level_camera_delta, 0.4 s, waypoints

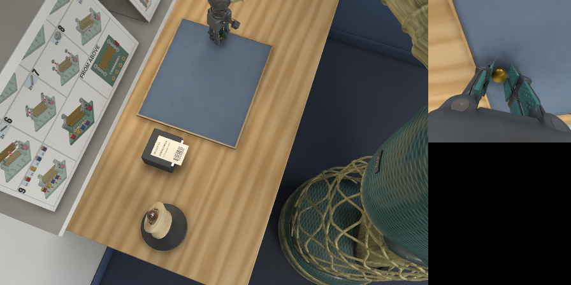R 18 1331 906, 0 100 0, -75 0 -66, 31. Base. Camera 1369, 0 95 32, 100 0 0

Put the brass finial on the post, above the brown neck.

R500493500500500500484 B500500500
